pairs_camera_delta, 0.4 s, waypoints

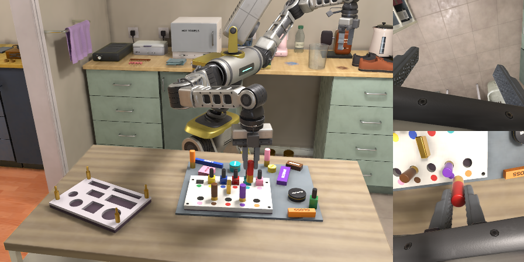R 158 97 1173, 3 91 41, 100 -2 -2, 18. L 667 -388 1801, 2 91 42, 61 -34 71, 110. Base. Camera 738, -2 -91 -42

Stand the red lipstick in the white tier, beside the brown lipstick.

R: position x=-57 y=+20 z=+26 rotation rx=+0.2 ry=-0.1 rz=+0.2 grip=-4 | L: position x=+0 y=+0 z=+0 | base forward=+0 left=+0 turn_left=+0.0
